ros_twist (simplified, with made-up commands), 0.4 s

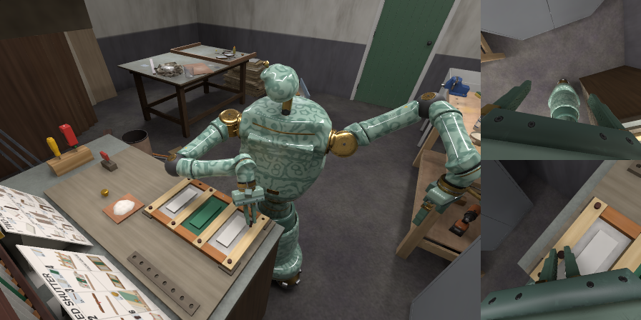R 421 -28 107, 38 28 -88, 60 -80 0, 14. L 283 538 217, 0 0 -100, 70 -71 0, 110. Base. Camera 978 119 827, -75 -26 -61, -34 94 1

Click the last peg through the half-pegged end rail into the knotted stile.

right_twist: {linear: {x: -0.160, y: 0.064, z: -0.031}, angular: {x: 0.00, y: -0.01, z: 0.31}}
right_gripper: {position: 0.006}
left_twist: {linear: {x: 0.000, y: 0.000, z: 0.000}, angular: {x: 0.00, y: 0.00, z: 0.00}}
left_gripper: {position: 0.110}
cmd_vel: {linear: {x: 0.000, y: 0.000}, angular: {z: 0.000}}
